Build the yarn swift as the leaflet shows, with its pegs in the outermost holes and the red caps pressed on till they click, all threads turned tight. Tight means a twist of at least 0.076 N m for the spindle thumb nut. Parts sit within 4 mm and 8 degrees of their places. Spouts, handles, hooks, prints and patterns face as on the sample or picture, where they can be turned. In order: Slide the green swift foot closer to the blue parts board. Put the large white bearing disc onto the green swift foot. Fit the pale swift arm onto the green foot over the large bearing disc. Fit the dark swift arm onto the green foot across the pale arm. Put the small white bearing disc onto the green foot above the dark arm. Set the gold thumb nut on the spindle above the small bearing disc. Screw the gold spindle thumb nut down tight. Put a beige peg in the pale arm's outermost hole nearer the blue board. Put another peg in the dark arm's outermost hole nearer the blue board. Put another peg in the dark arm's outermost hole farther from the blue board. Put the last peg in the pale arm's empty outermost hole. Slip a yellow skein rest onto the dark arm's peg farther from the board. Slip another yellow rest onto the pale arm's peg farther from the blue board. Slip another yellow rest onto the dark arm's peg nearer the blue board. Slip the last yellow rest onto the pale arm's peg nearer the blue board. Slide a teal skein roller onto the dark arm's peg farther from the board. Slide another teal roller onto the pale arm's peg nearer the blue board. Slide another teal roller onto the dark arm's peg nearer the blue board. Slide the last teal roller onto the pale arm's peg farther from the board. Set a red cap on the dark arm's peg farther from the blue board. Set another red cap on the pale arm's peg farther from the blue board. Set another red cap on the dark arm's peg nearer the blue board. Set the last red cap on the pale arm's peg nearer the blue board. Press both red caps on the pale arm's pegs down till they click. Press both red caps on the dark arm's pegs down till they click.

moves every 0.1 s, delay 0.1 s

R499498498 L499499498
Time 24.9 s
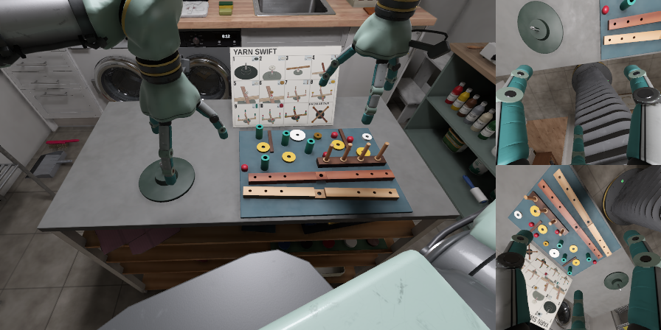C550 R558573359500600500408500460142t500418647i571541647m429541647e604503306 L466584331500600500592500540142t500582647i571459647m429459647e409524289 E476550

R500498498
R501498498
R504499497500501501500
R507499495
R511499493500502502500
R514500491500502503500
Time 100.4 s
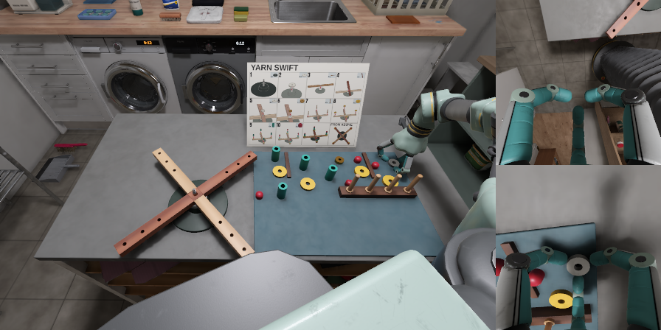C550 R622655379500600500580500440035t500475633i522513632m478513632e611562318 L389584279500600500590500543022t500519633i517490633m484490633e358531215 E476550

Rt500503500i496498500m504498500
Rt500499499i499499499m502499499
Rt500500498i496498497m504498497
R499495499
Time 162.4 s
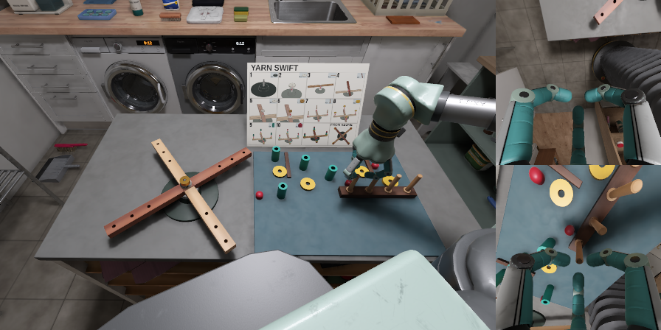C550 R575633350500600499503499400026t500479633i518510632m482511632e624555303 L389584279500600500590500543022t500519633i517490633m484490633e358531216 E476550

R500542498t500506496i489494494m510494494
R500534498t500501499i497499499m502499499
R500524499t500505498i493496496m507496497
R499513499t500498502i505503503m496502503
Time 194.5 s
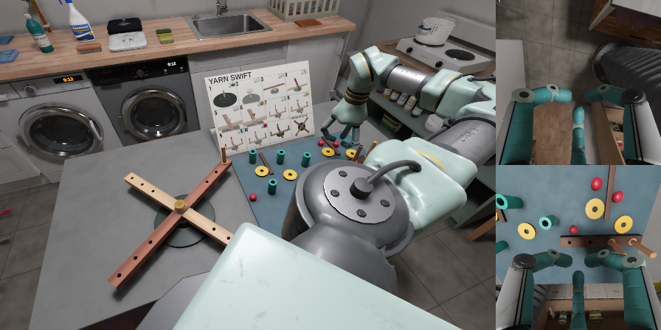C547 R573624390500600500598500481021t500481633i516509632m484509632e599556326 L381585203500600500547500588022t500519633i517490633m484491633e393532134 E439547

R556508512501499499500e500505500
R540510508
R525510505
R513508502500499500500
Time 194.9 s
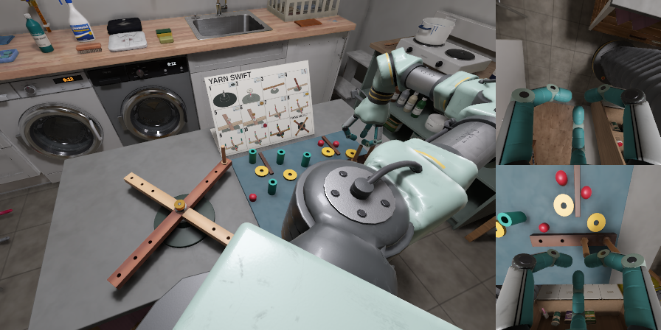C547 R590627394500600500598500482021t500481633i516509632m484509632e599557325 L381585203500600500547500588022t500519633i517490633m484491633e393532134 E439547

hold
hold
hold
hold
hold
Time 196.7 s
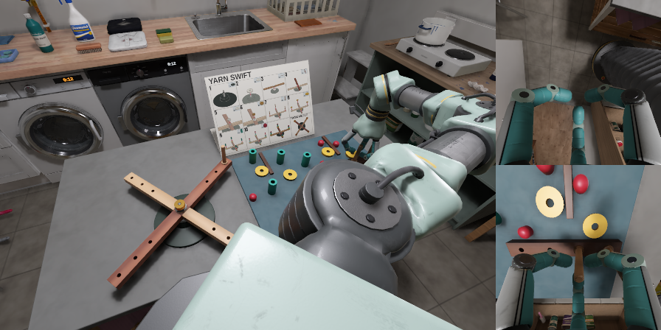C547 R592643394500600500599500483021t500481633i516509632m484509632e597565326 L381585203500600500547500588022t500519633i517490633m484491633e393532134 E439547

R500513499
hold
hold
hold
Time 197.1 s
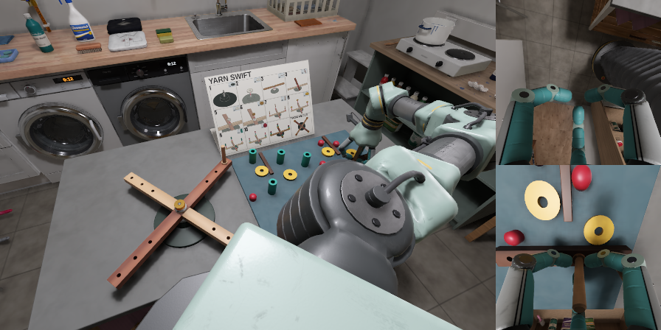C547 R592649394500600500599500483021t500481633i516509632m484509632e596569327 L381585203500600500547500588022t500519633i517490633m484491633e393532134 E439547

hold
Rt500505500i496498500m504498500
hold
Rt500505500i496497500m504498500
Rt500505500i496497500m504497500
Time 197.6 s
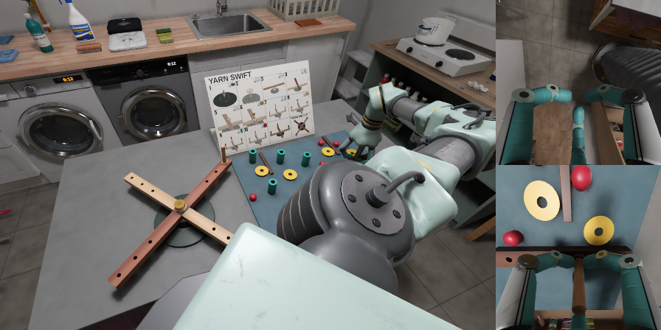C547 R592649394500600500599500483013t500486633i513507632m488507632e596569327 L381585203500600500547500588022t500519633i517490633m484491633e393532134 E439547

Rt500504500i496497500m504497500
Rt500500499i499500499m501499499
R501499498t500503496i495497495m505497495
Rt500507493i490494491m510494491
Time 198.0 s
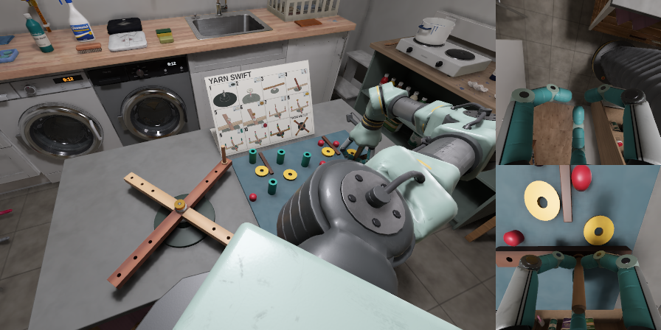C547 R592649394500600500599500483010t500487633i512507633m489506633e596569327 L381585203500600500547500588022t500519633i517490633m484491633e393532134 E439547

Rt500510493i487493490m513493490
Rt500509495i488493492m512494492
R500495499t500508495
R500490499
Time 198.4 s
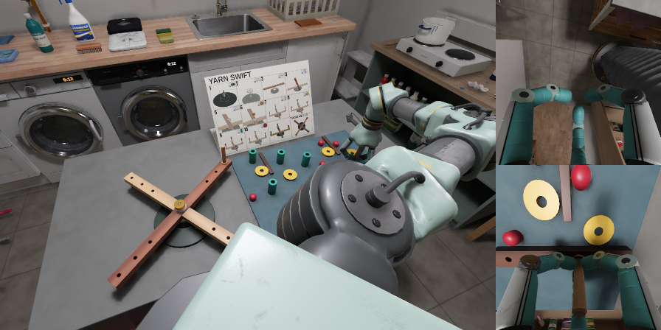C547 R592649394500600500599500483007t500489632i511506632m490506632e596569327 L381585203500600500547500588022t500519633i517490633m484491633e393532134 E439547

R499481499i488493491
R498472498
R489465496
R474460493e506482495
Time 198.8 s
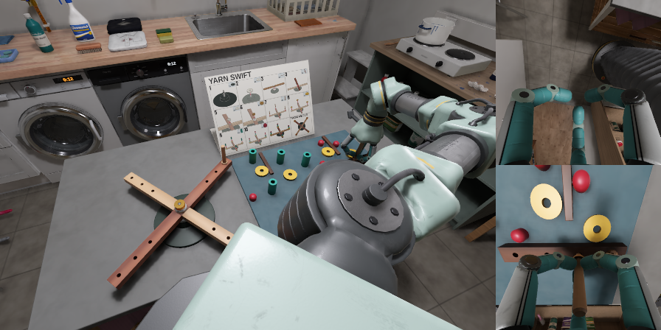C547 R591644394500600500599500483007t500489632i511506632m490506632e597567327 L381585203500600500547500588022t500519633i517490633m484491633e393532134 E439547

R456464489
R441473485
R432483482
R428491480e495500508
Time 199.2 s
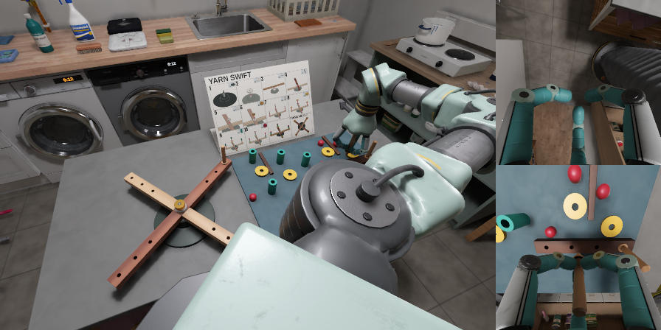C547 R576634391500600500599500483007t500489632i511506632m490506632e599561325 L381585203500600500547500588022t500519633i517490633m484491633e393532134 E439547

R427495479e492504512
R428497477e490507514
R429497476
R429497474
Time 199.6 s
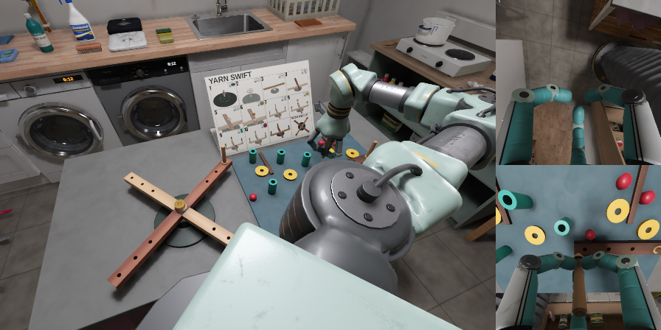C547 R557633385500600500599500483007t500489632i511506632m490506632e597562328 L381585203500600500547500588022t500519633i517490633m484491633e393532134 E439547

R430497473
R430497472e478502528
R431497470e473504531
R432497469e469504533
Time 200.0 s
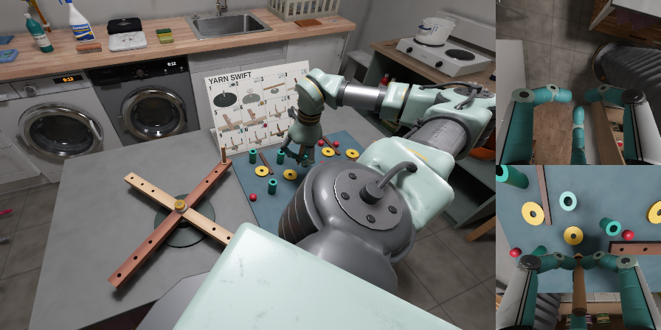C547 R536633378500600500599500483007t500489632i511506632m490506632e592562334 L381585203500600500547500588022t500519633i517490633m484491633e393532134 E439547

R433497467
R434497467
R435497465
R436497464
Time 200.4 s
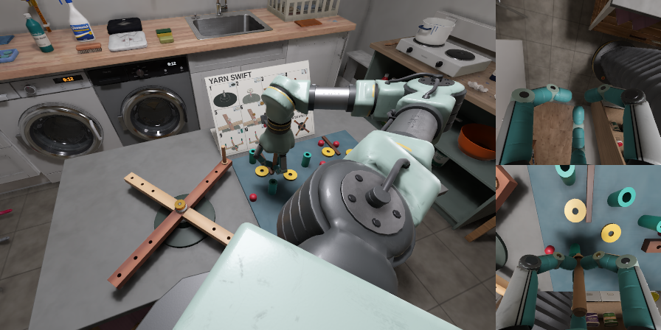C547 R513632367500600500599500483007t500489632i511506632m490506632e580562347 L381585203500600500547500588022t500519633i517490633m484491633e393532134 E439547

R437497463
R437497461
R438497460
R439497458
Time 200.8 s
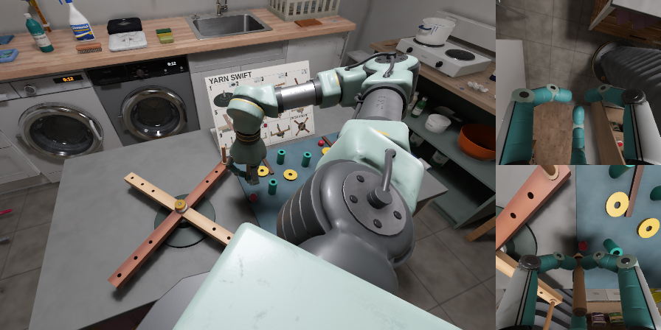C547 R494632356500600500599500483007t500489632i511506632m490506632e562556359 L381585203500600500547500588022t500519633i517490633m484491633e394532134 E439547

R440497457500500500500
R440497455
R441497454
R441497453
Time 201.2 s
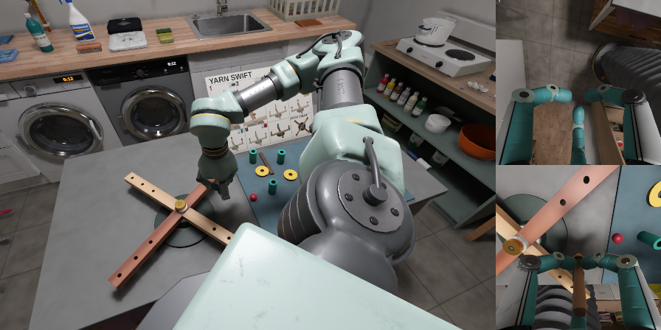C547 R478631345501600501599499483007t500489632i511506632m490506632e544551366 L381585203500600500547500588022t500519633i517490633m484491633e394532134 E439547

R443498452
R443498451
R444498449
R445497448e415499487
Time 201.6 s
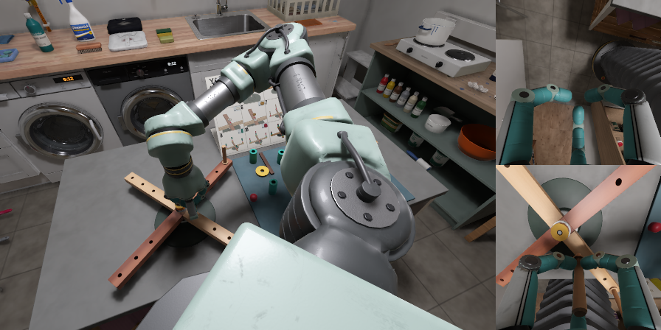C547 R460631331501600501599499483007t500489632i511506632m490506632e518549369 L381585203500600500547500588022t500519633i517490633m484491633e394532134 E439547

R446497447
R446497446
R447498445
R449498444
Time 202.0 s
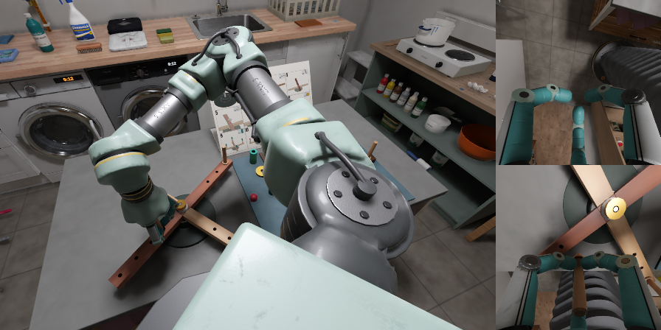C547 R444631316501600501599499483007t500489632i511506632m490506632e493549364 L382585203500600500547500588022t500519633i517490633m484491633e394532134 E439547

R453499447
R459502452
R469506461 L502498500
R479508473
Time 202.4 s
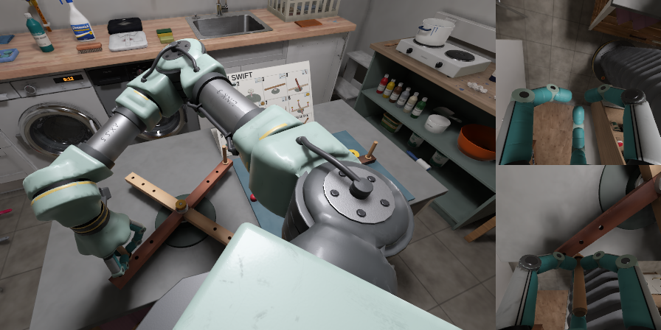C547 R430631300501600501599499483007t500489632i511506632m490506632e472551354 L382586203500600500547500588022t500519633i517490633m484491633e395532134 E439547

R489508485
hold
R499502498
hold
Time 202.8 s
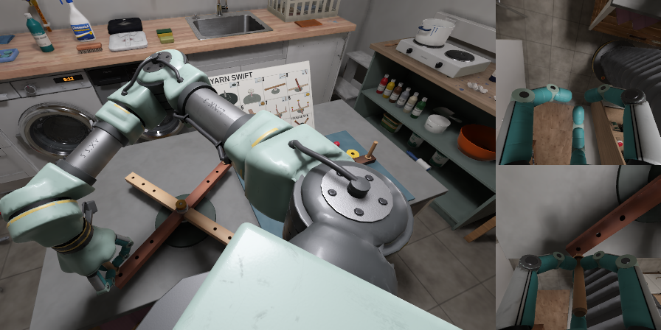C547 R425634295501600500599499483007t500489632i511506632m490506632e465554349 L382585203500600500547500588022t500519633i517490633m484491633e395532134 E439547

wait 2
Rt500507495i488493490m512493490
hold
R502500502
hold
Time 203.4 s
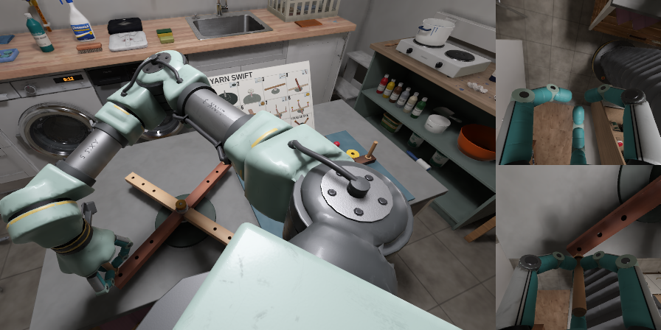C547 R425634295500600500599500483007t500489632i511506631m490506631e464554349 L382585203500600500547500588022t500519633i517490633m484491633e395532134 E439547

hold
R502499501
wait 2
R502503501
R502507502
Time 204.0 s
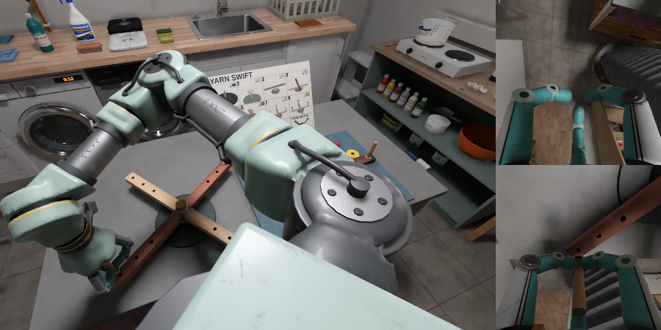C547 R425634295500600500599500483007t500489632i511506631m490506631e465554349 L382585203500600500547500588022t500519633i517490633m484491633e395532134 E439547

R502511502
R502512501
R502511500501499499500
R501511499502498499500
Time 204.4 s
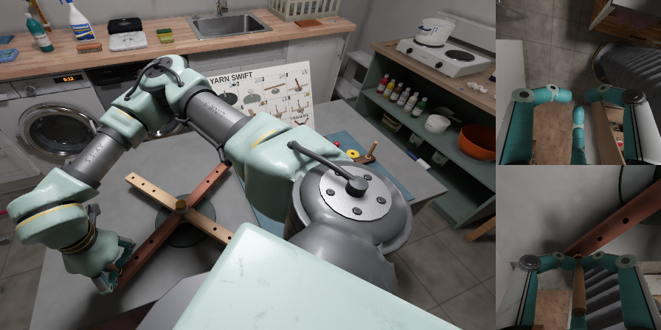C547 R425637295501600500599500483007t500489632i511506631m490506631e465556349 L382585203500600500547500588022t500519633i517490633m484491633e395532134 E439547

R501511499503492498500
R501511500503485498500
R501511500503479498500
R502512501501475499500
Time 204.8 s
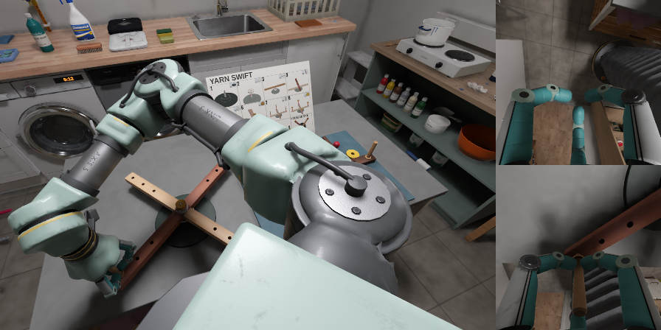C547 R425641295502600503600498492007t500489631i511506631m490506631e463558348 L382585203500600500547500588022t500519633i517490633m484491633e395532134 E439547

R502512501500474499500
R502511501500474499500
R502508501500474499500
R502504501500475499500
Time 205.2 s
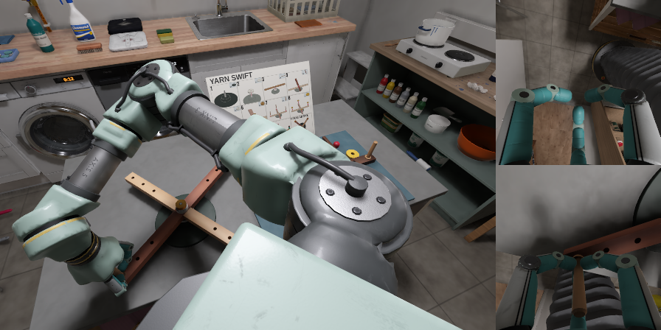C547 R425644295502600504598497518008t500488631i511505631m490505631e461557346 L382585203500600500547500588022t500519633i517490633m484491633e394532134 E439547

R502499501498481500500
R502496501497488501500
R502493502496495502500
R502491502496498502500
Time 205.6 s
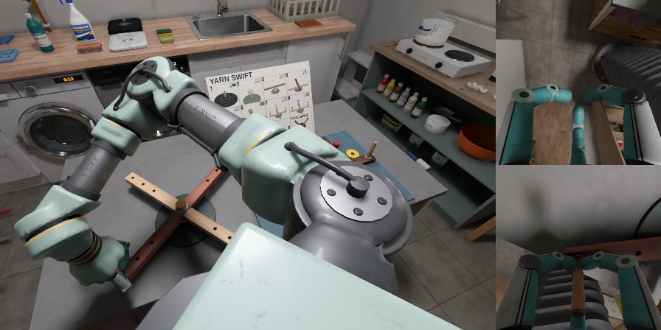C547 R425644295502600503593497537008t500488631i510506631m489505631e461556346 L382585203500600500547500588022t500519633i517490633m484491633e394532134 E439547

R502492501
Rt500508496m513495491
hold
hold
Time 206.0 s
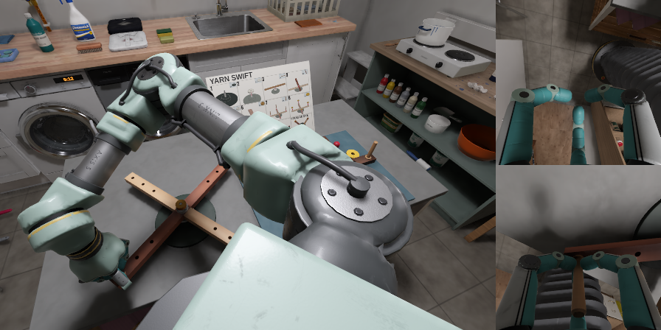C547 R425642295500600500593499538008t500488632i510506631m489505631e463555348 L382585203500600500547500588022t500519633i517490633m484491633e395532134 E439547

hold
Rt500506497i491494494m510496494
Rt500502499i497498498m504498498
Rt500499500i501500500m499500500
Rt500498500i502501500m498501500
Rt500497499i503502499m497502499
Rt500496499i503502499m497502499
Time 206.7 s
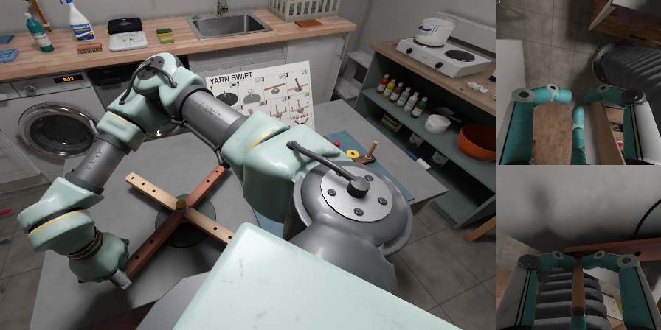C547 R425642295500600500593500538012t500486632i512507632m488506632e463555348 L382585203500600500547500588022t500519633i517490633m484491633e395532134 E439547

Rt500494500i504503500m496503500
Ri504502501m497502501
Rt500497501m498502501
hold
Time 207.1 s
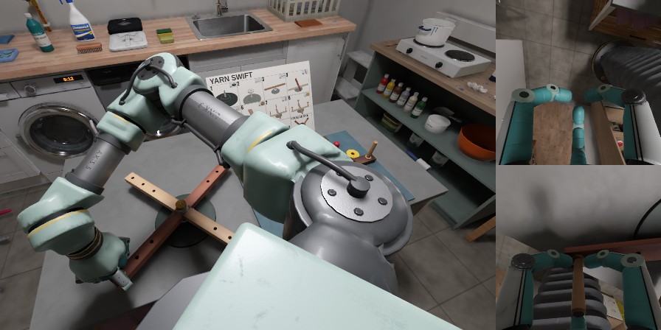C547 R425642295500600500593500538021t500481632i516509631m484509631e463555348 L382585203500600500547500588022t500519633i517490633m484491633e395532134 E439547

Ri501501501m499501501
hold
R502497500
R502492500e499493500
R502484501e501487501
R501469501e502476501
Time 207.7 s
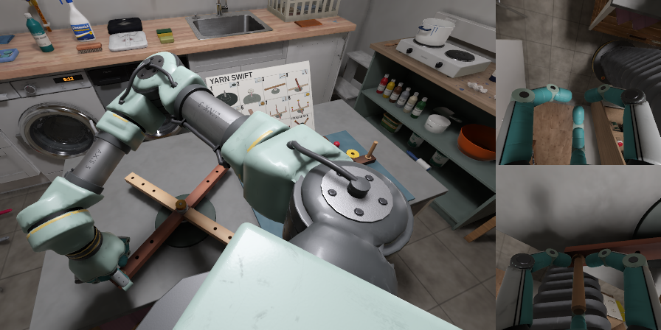C547 R425641295500600500593500538024t500480633i517510632m483510633e463555348 L382585203500600500547500588022t500519633i517490633m484491633e395532134 E439547

R501453501
R502438501
R505432503500501500500
R518443517500504500500
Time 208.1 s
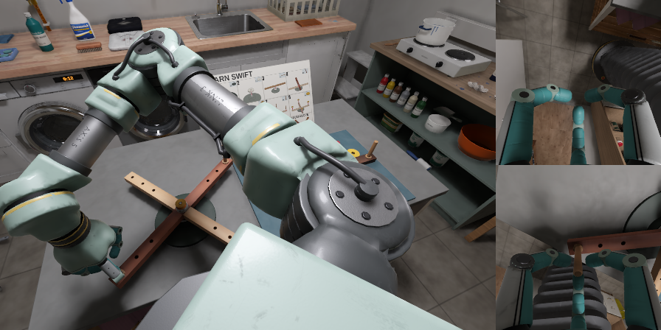C547 R425627296500600500593500538024t500480633i517510632m483510633e464545348 L382585203500600500547500588022t500519633i517490633m484491633e395532134 E439547

R532462533500507500500
R545481547499510500500
R552494554499511500500
R555500555499512500500
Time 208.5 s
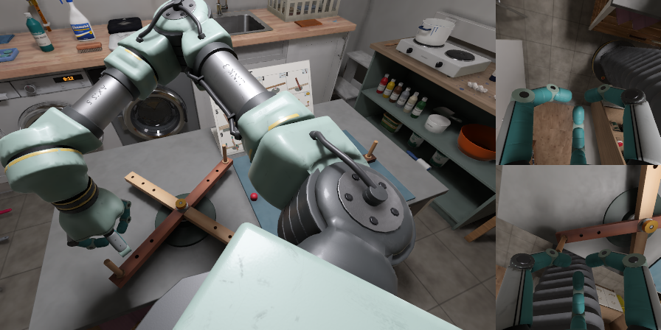C547 R434615305500600500595500531024t500480633i517510632m483510633e475536355 L382585203500600500547500588022t500519633i517490633m484491633e395532134 E439547

R557503553500512500500
R557503552500512500500
R557503550500512500500e581506519
R558503549500512499500
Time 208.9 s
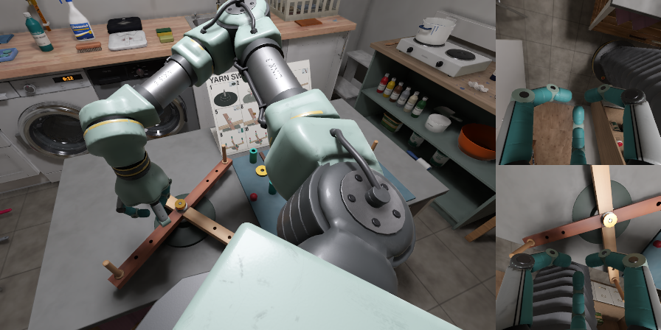C547 R450616321499600500598501519024t500480633i517510632m483510633e498537365 L382584203500600500547500588022t500519633i517490633m484491633e394532134 E439547

R559503548500512499500
R560503548500512499500
R560504546500512500500
R560504545501512500500
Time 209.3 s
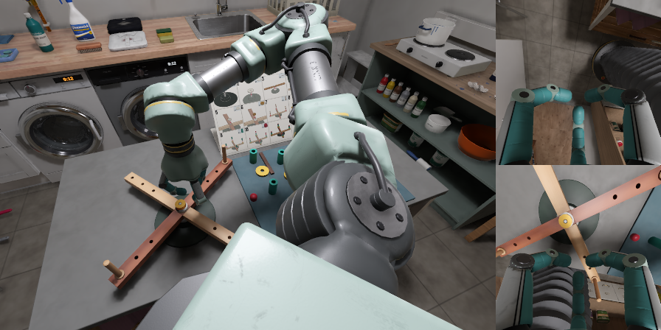C547 R467618336500600499600500507024t500480633i517510632m483510633e524541368 L382585203500600500547500588022t500519633i517490633m484491633e394532134 E439547

R561504543501512500500
R562503542501512500500
R559503539500511499500
R545502528500508499500
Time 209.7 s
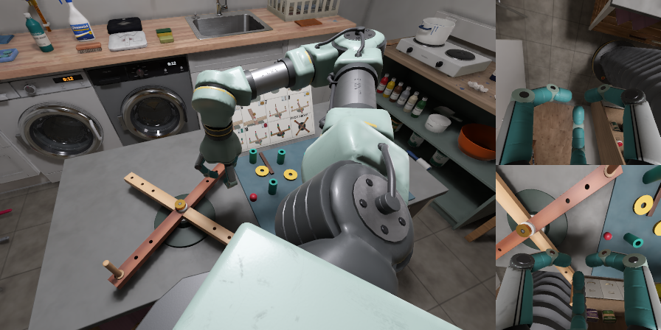C547 R487619351499600499600501493024t500480633i517510632m483510633e557552362 L381585203500600500547500588022t500519633i517490633m484491633e394532134 E439547

R527501516
hold
hold
hold
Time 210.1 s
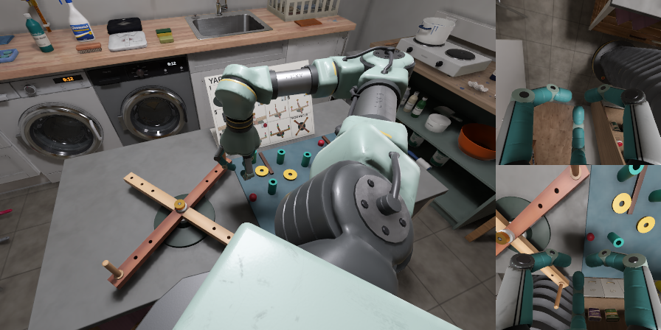C547 R494620355500600499599500489024t500480633i517510632m483510633e564556358 L381585203500600500547500588022t500519633i517490633m484491633e394532134 E439547

hold
R501498499
hold
R511499506500502500500
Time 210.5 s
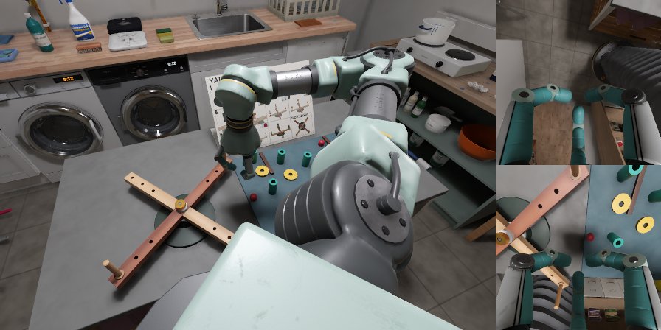C547 R494620355500600499599500489024t500480633i517510632m483510633e564556358 L381585203500600500547500588022t500519633i517490633m484491633e394532134 E439547

R528500517500506500500
R546502527500509500500
R559502533500511500500
R565503535500512500500
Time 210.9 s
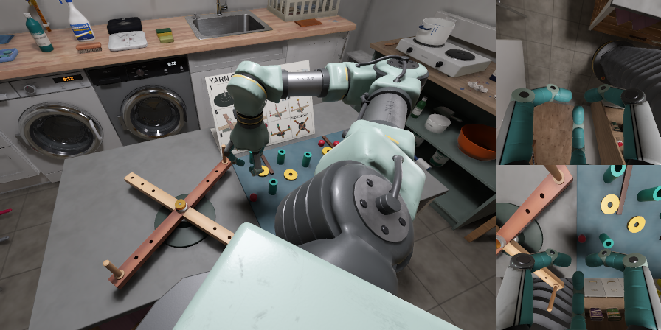C547 R502620360500600499599500483024t500480633i517510632m483510633e570559355 L381585203500600500547500588022t500519633i517490633m484491633e394532134 E439547

R567503535501512500500
R567503534501512500500e537511464
R567502533501512500500e532509466
R567502531500512499500e528506469
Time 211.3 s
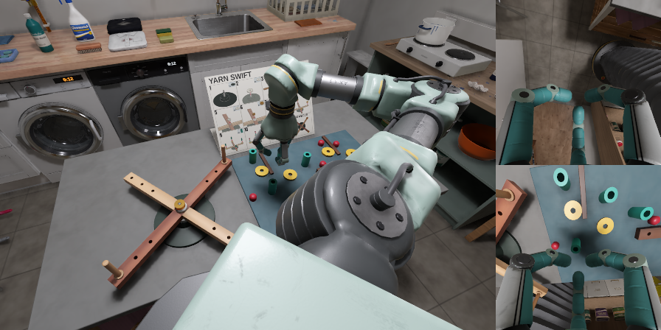C547 R521621371499600499596501471024t500480633i517510632m483510633e584564343 L381585203500600500547500588022t500519633i517490633m484491633e393532134 E439547

R568503530500512499500e524503472
R569503529500512499500e521501474
R570503528501512500500
R571502527501512500500
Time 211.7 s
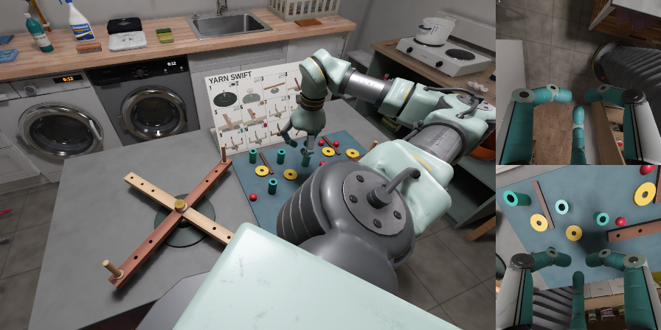C547 R544623382499600499591500458024t500480633i517510632m483510633e593566332 L381585203500600500547500588022t500519633i517490633m484491633e393532134 E439547

R571503526501512499500
R572503524500512499500e510497486
R572503523500512499500e507498490
R573502522500512500500e505499492
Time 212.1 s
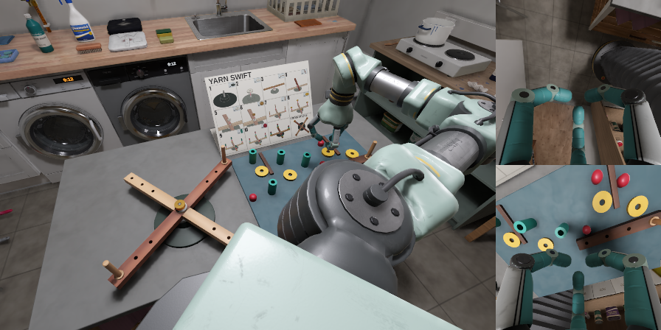C547 R565624390499600499585500447024t500480633i517510632m483510633e597565327 L381585203500600500547500588022t500519633i517490633m484491633e393532134 E439547

R574502521501512500500e502499498
R575502519501512499500
R575503518501512499500
R570504516501511499500
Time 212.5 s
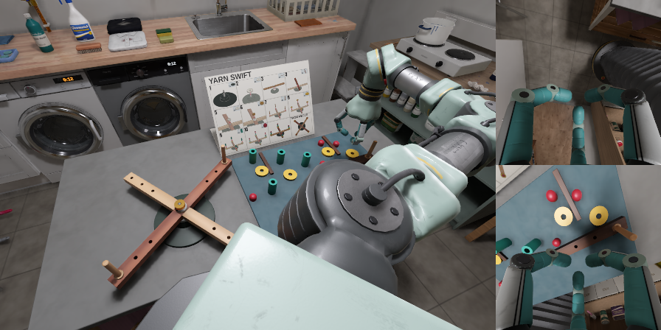C547 R584625396499600499578500438024t500480633i517510632m483510633e597565327 L381585203500600500547500588022t500519633i517490633m484491633e393532134 E439547

R562506514500510499500
R549508510500508499500
R533510506
R519509502
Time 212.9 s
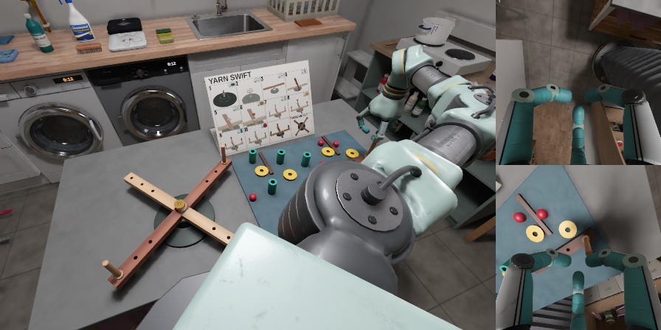C547 R602628400499600499572500430024t500480633i517510632m483510633e595563330 L381585203500600500547500588022t500519633i517490633m484491633e393532134 E439547

hold
R504502499501501500500
hold
hold
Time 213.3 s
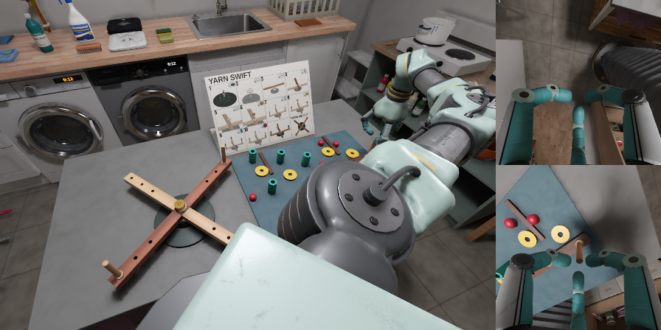C547 R605630401500600499571500429024t500480633i517510632m483510633e594564332 L381585203500600500547500588022t500519633i517490633m484491633e393532134 E439547

hold
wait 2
R500498497
R499498497
hold
